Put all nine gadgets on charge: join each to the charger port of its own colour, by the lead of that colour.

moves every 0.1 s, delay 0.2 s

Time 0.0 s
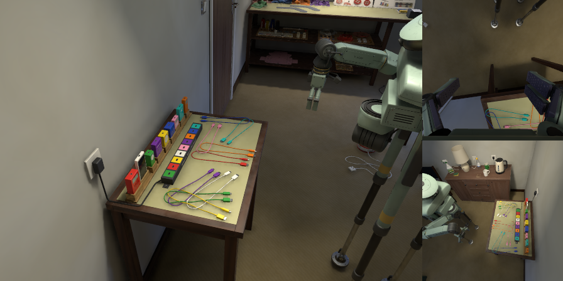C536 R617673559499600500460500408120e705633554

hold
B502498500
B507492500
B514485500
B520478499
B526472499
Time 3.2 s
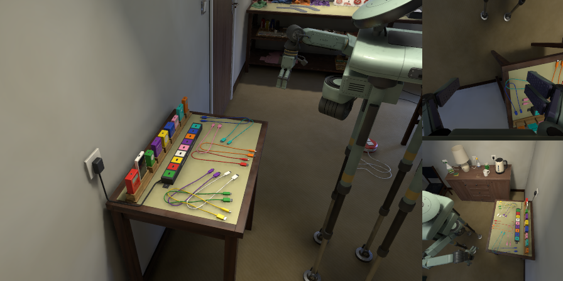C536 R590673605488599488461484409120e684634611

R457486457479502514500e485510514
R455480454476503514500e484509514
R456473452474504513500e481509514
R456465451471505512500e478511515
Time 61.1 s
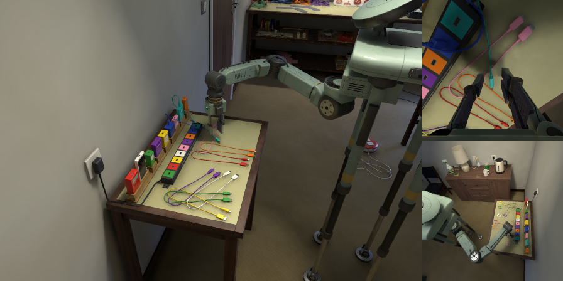C536 R509707554502600496588500547031e579653612

R500511499
R500506500
hold
hold
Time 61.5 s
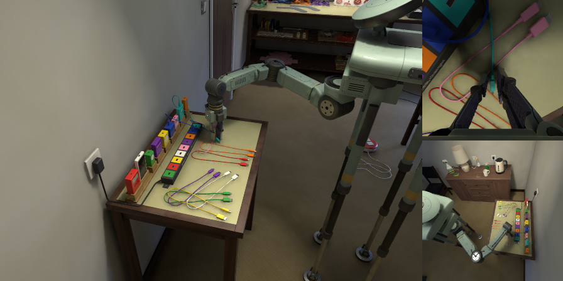C536 R509714552502600496586500551018e578657611

R500499500500500500482
hold
hold
hold
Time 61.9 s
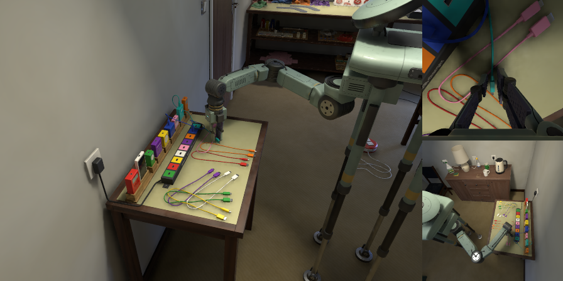C536 R509715552502600496586500551017e578657611

hold
hold
hold
hold
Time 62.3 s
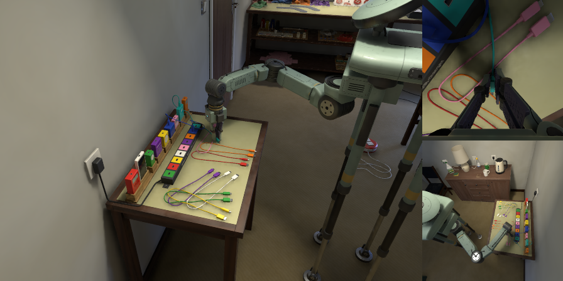C536 R509715552502600496586500551008e578657611

R501488500500497500500e500491499
R504478500500493500500e501486499
R515479502500488500500e509489505
R526486503500485500500
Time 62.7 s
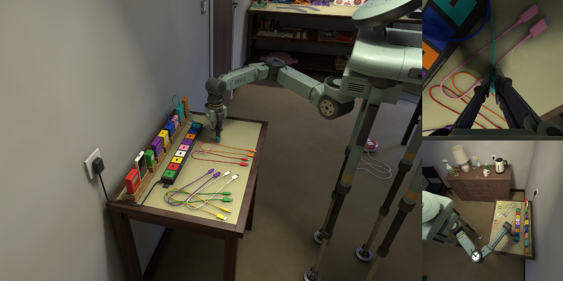C536 R510711552502600496584500554008e578655611

R532492505500483500500
R532497504500482499500
R532500504500482499500
R531501503500482499500e520502512
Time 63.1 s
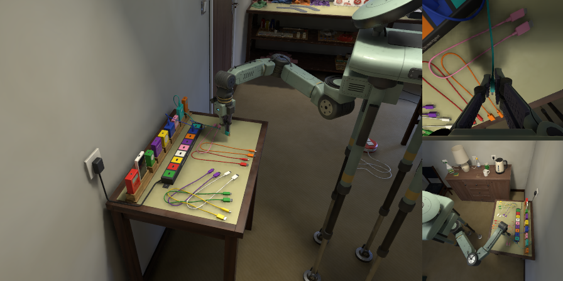C536 R521706554502600497569501572008e584653616

R532500504500482499500e521499511
R532500504500483499500
R533502504500482499500
R531505504500483499500
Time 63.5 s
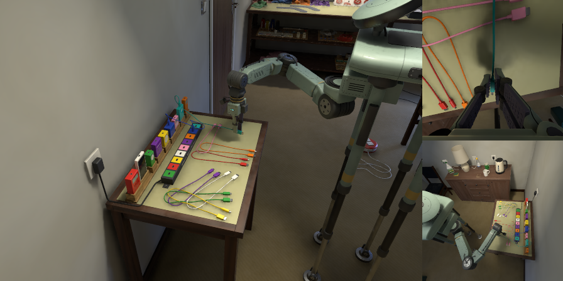C536 R535706556503600498547500588008e593653621

R521513502500486500500
R511520501500489500500
R504519501500494499500e502508501
R501512500
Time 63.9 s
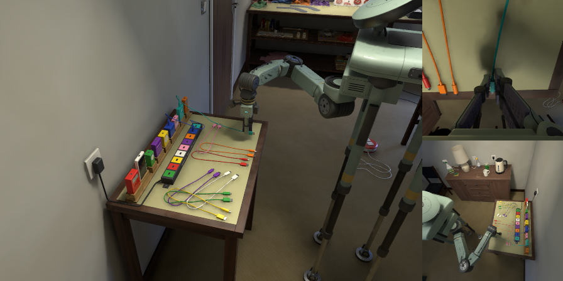C536 R546710557503600499525500597008e602658626

R500506500
hold
hold
hold
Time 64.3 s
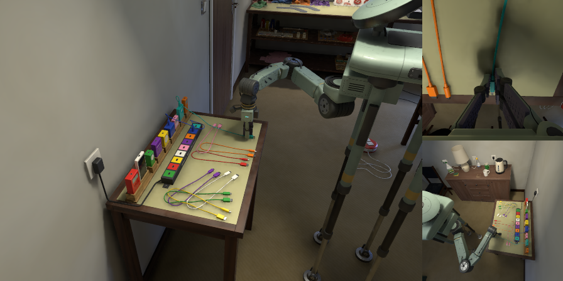C536 R547714557504600499522500598008e603660626

R500499500500500500510
hold
R500500500
hold
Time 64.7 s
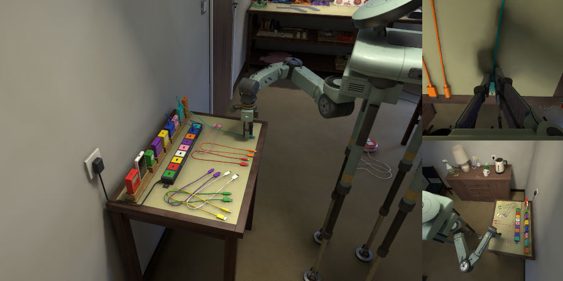C536 R547714557504600499522500598011e603660626

R500496500500500500526
R500488500
R499482500
R497481500
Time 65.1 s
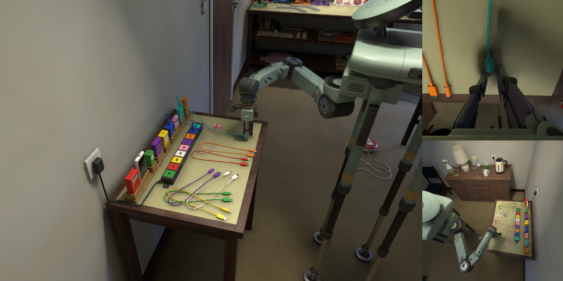C536 R547713557504600499522500598024e603660626

R496484501
R496489501
R497494501
hold
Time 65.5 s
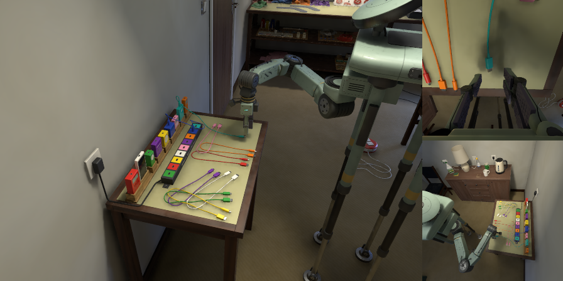C536 R545705558504600499522500598044e602657625

hold
hold
hold
hold
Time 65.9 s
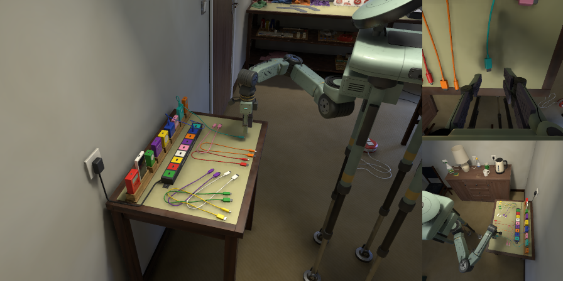C536 R545705558504600499522500598044e601656625

hold
hold
hold
hold
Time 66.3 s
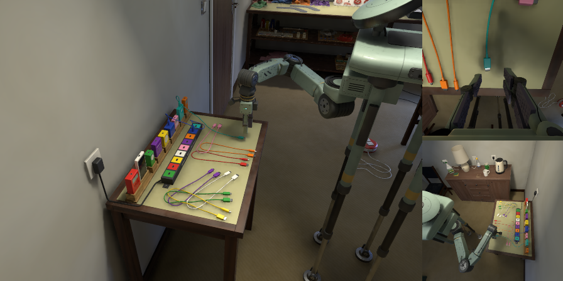C536 R545705558504600499522500598044e601656625

hold
hold
R490500500500501500500e494495497
R480500500500503500500
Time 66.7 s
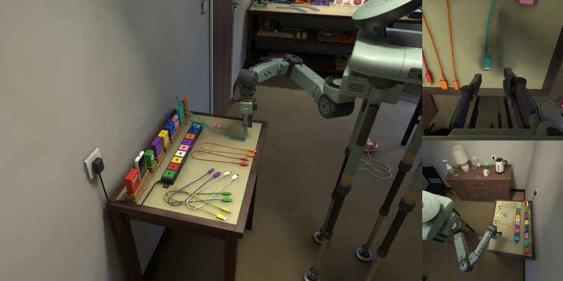C536 R545705558504600499522500598044e601656625

R477500500500503500500
R479500500
R485500499
R490500500
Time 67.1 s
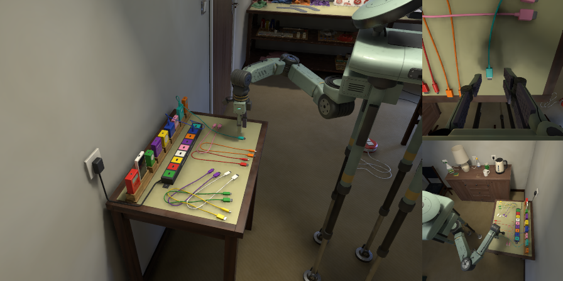C536 R537705558505600499525500597044e597655623

R495500500
hold
hold
R503510498500500500482
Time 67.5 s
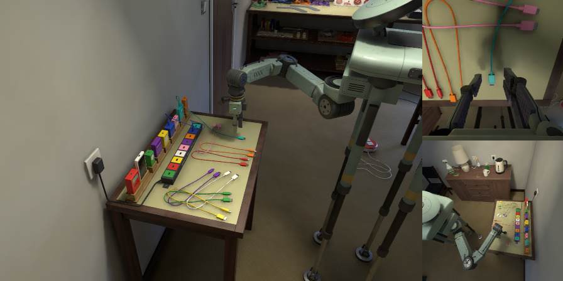C536 R533705557505600499525500597044e593655621

R505520497500499500500e502508502
R503523498e502509502
R502520499500499501500e500509500
R501516499e500508500
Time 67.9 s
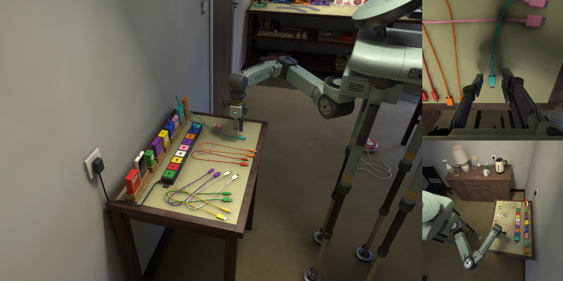C536 R534710557505600499524500597034e594657622

R500510500
R500504500500500500500
R500503500
R500503500500500499474
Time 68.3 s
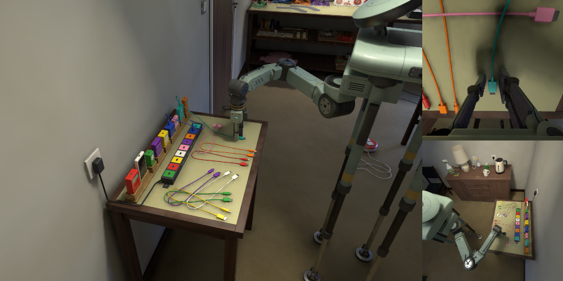C536 R535715556504600499524500597026e594660622

hold
hold
hold
hold
hold
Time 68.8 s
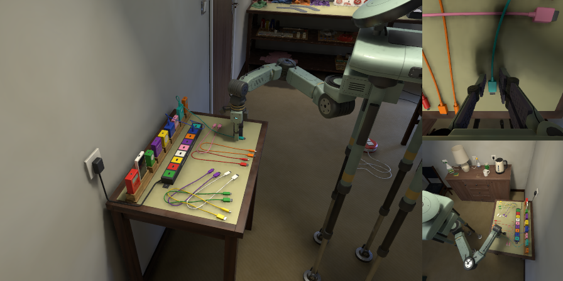C536 R535715556504600500524499597026e594660622

hold
hold
hold
hold
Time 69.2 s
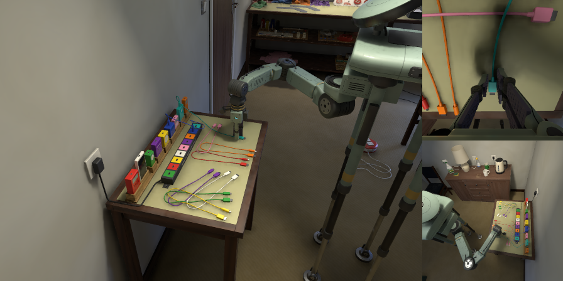C536 R535716557504600500524499597016e594660622

hold
hold
R500494499499499502500
R499485499500499506500
R497478501503500511500
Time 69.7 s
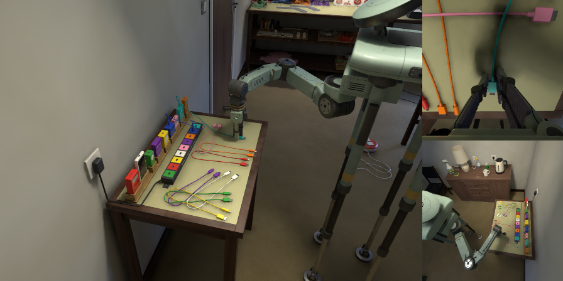C536 R535716557504600500524499597016e594660622

R494476502504500514500
R491477503504500516500e513487504
R488480503504500517500e512489503
R486482504505500518500e512490503
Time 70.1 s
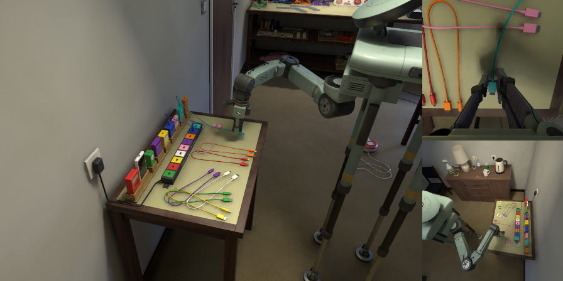C536 R533707557489599503523500597016e598656624

R485485505505500517500
R484487506504500517500
R483488505504500517500
R483488505505500518500
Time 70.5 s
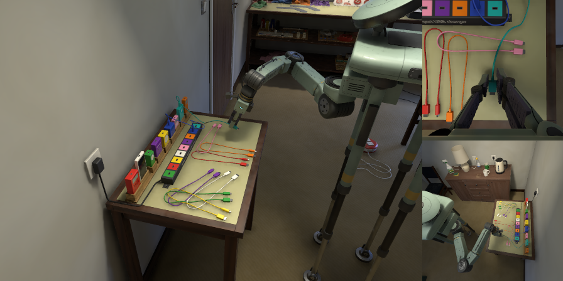C536 R527699559464593509523499597016e603652625

R483488506505500518500
R483488506505500518500
R484489505505500517500
R483489505504500518500
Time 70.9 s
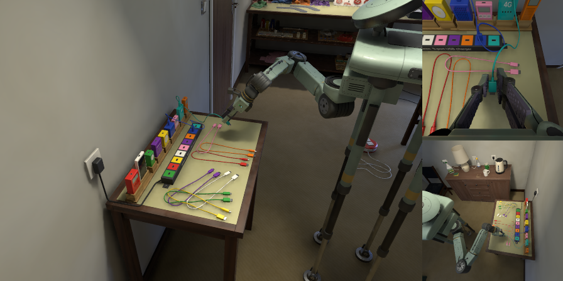C536 R520694561440579515523500597016e606653627

R483490506504500518500
R482492506505500517500
R481495506505500517500
R480499506505499517500
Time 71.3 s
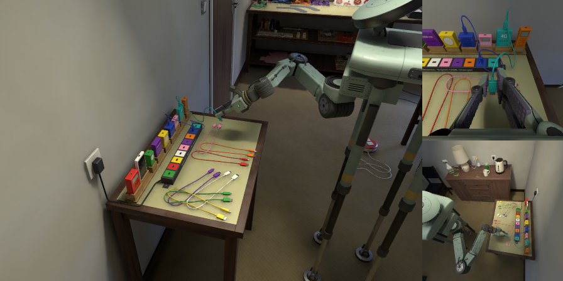C536 R512689563422559519524500597016e608656628

R481502506505500517500
R481506506504500518500
R481510505504500518500
R482512505505500517500
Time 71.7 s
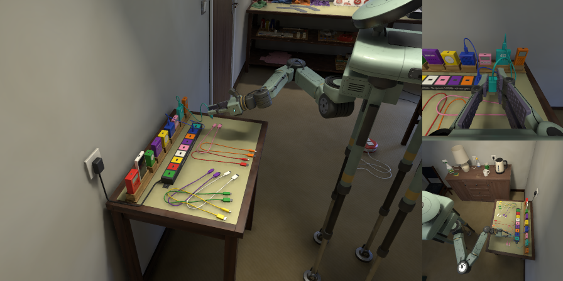C536 R503688566409536522524499597016e608664628

R483513505505500516500
R483513505503499512500
R484513504502500507500
R487512504501500503500
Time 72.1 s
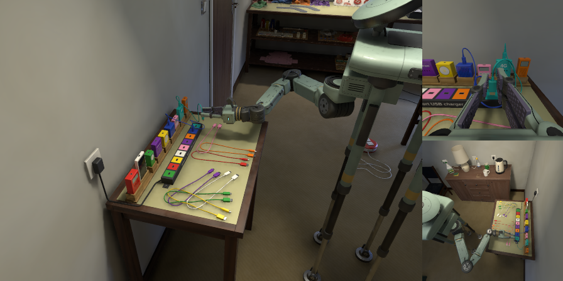C536 R495693568403510524524499597016e606679626

R489510503
R493506502
R496503501
R498502501
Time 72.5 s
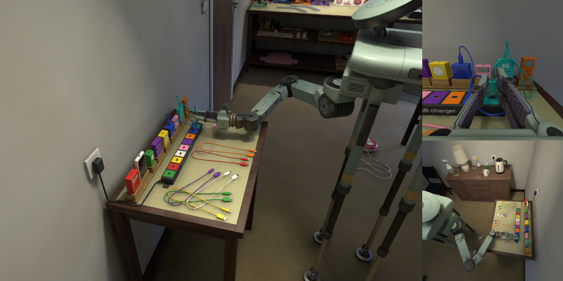C536 R489699569403503523523499597016e605684625

R498501501
hold
R500500500
hold
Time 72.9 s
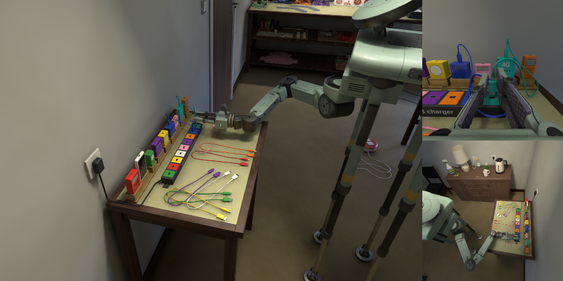C536 R488700570403504523523499597016e604685624

hold
R500503499
R500506498501500500500
R500507499
R500506500
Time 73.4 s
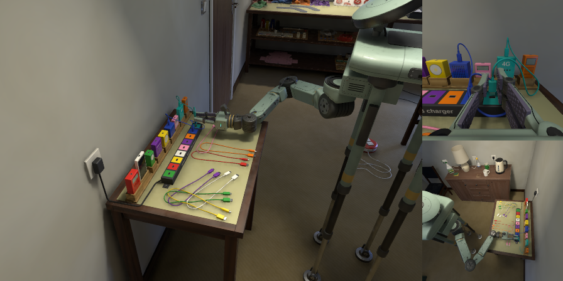C536 R488701569403504523523499597016e604685624

R500505500
R500506500
R500508500
R500509500
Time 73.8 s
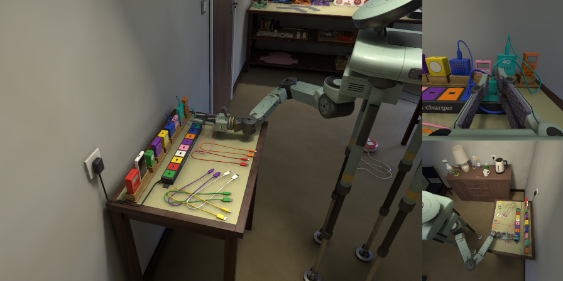C536 R488702569403503523523499597016e604687624

hold
hold
R499511500
R499514500
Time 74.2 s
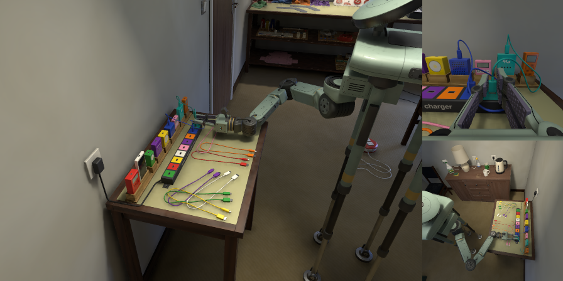C536 R488703569403501523523498597016e604688623

R499515500
R499514500499500497500
R499515500
hold
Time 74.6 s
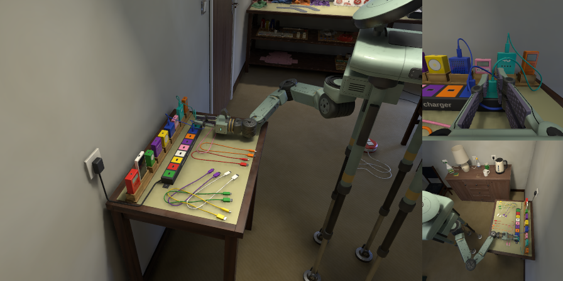C536 R488704569403500523523498597016e604689623

hold
R499510500
R500505500
R500502500
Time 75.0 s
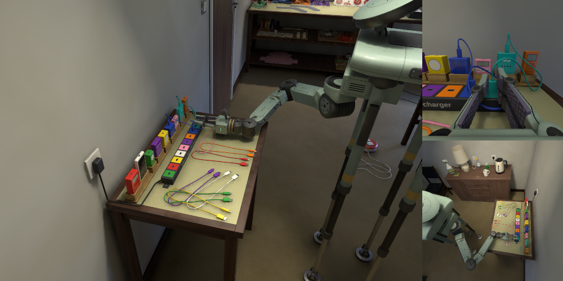C536 R488704569403500523523498597016e604689623

R500499500
hold
hold
hold
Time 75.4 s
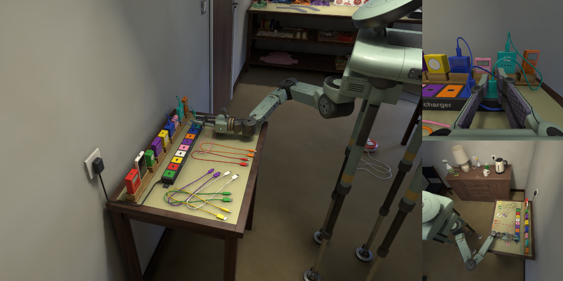C536 R488704569403504523523498597016e604688624

R501501500500500500510
R501501500500500500509
hold
hold
R501499499
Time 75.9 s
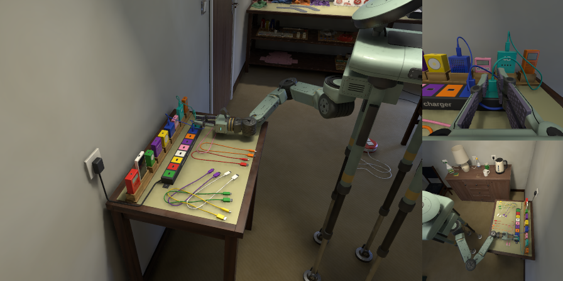C536 R488704569403504523523498597020e604687624

R509495497
R519489495
R526480493
R529472492
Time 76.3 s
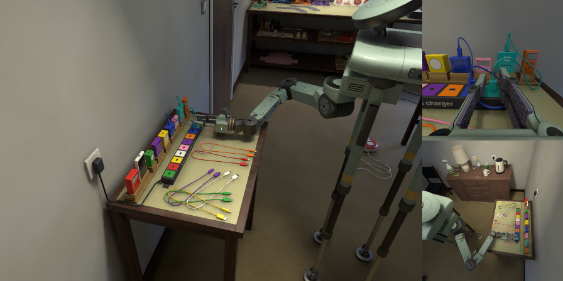C536 R490704569403504523523498597025e605687624

R531472492
R532476492
R528481493
R516490496
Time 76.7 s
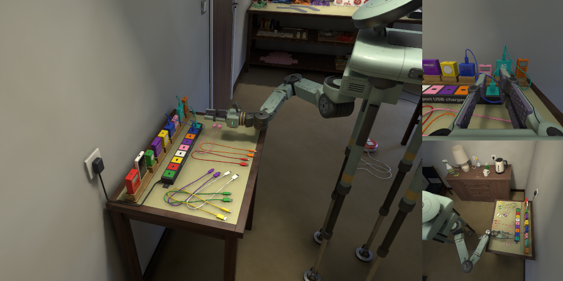C536 R502693565403504523523498597025e610682627

R506497498
hold
hold
hold
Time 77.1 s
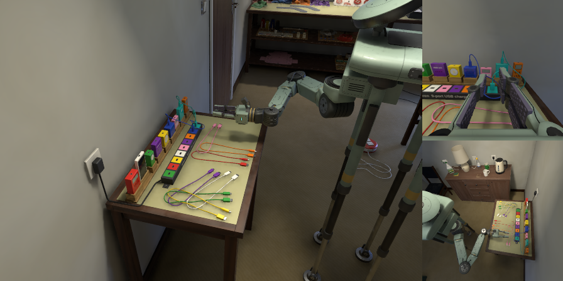C536 R510688564403504523523498597025e614680628

R498500502497502498519
R495499503494505495500
R493499504491507492500
R493500504489509491500
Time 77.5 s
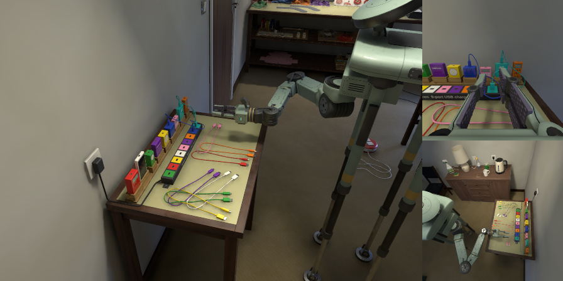C536 R510688564404507525525501597028e613680628

R497500504488510490500
R501500503489510490500
R504500503489510490500
R504500504488510489500
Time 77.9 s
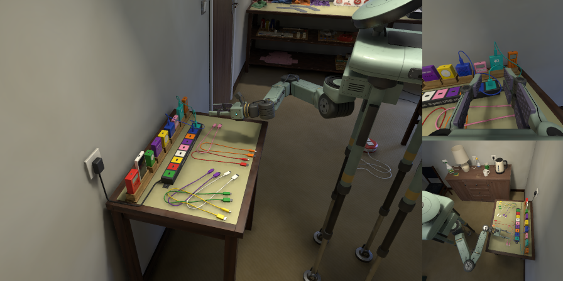C536 R508688566410525535539511591044e604682625

R502500504488510489500
R500500503488510490500e480499491
R498500503488510490500e481487493
R498500503489510490500e485475498
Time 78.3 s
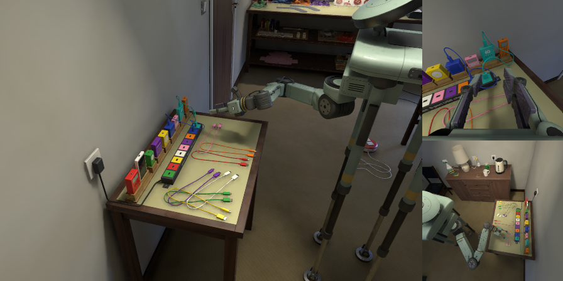C536 R509688567422547541555519582044e595684621

R499500503489510490500e489470500
R500500502488510490500e492469500
R500499502488510490500e493469498
R499499503488509490500e495471499
